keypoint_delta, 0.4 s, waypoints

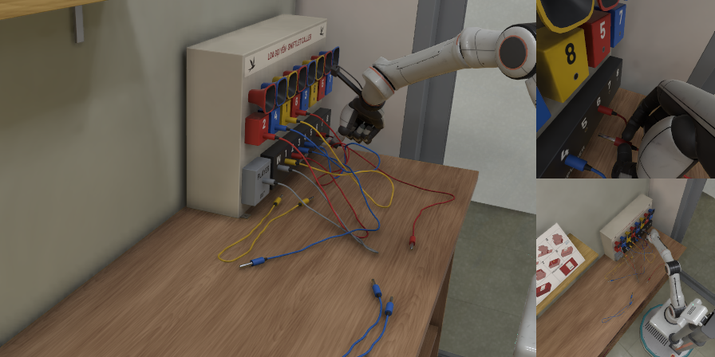R 208 609 1764, -45 89 10, 35 7 93, 0, tips 24 51 155, 26 79 157, 9 64 88, -15 61 79, -32 60 72. Base. Camera 684, 2 37 93, 100 -4 0

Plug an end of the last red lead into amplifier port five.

R478494506522510496523510495t500506498i501493497m500500501r500500500l501500500 B500500500
